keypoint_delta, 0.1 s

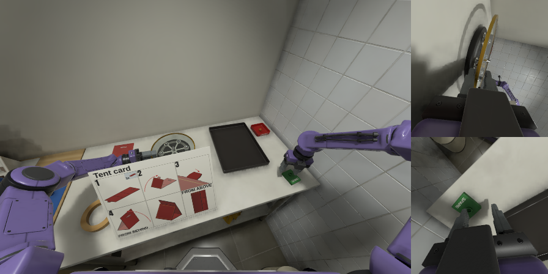R 407 597 351, 0 100 0, -97 0 23, 54. L -291 629 468, 87 24 42, 21 -97 10, 25. Base. Head 0 46. Camera 671, 0 72 70, 100 0 0

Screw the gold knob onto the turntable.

R500500500 L474493487499505500501496501 B500500500 E499499
